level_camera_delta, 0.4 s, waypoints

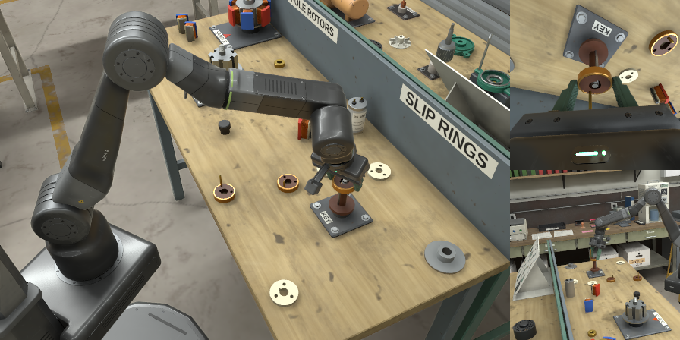R 168 780 739, 23 91 33, -82 0 58, 56. Camera 903, -3 71 71, 100 4 0

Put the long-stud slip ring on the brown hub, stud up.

R500532500500500500492
